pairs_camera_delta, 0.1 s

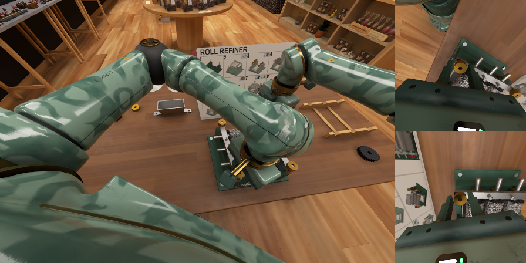R 256 -56 497, 0 58 81, 38 75 -54, 35. L 120 118 374, 0 57 82, -43 -74 51, 35. Base. Camera 1319, 0 -58 -82

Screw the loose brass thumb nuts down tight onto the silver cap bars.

R: position x=+1 y=+0 z=+0 rotation rx=+0.0 ry=-15.5 rz=-21.4 | L: position x=+0 y=+1 z=+0 rotation rx=+0.0 ry=-14.6 rz=-21.4 | base forward=+0 left=+0 turn_left=+0.0
